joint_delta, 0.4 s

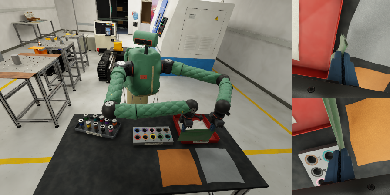R joints 85 22 -81 97 86 -98 0, 763 55 1033, 0 -1 -100, 96 -27 0, 2. L joints 89 48 -85 99 89 -93 -55, 819 260 1033, 0 0 -100, 96 -27 1, 2. Torso joints 675. Base. Camera 1300 -473 1747, -77 32 -56, 34 94 7

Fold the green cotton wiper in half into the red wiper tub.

R497452499476490503517499 L497543501507495502468501 T501 B500500500
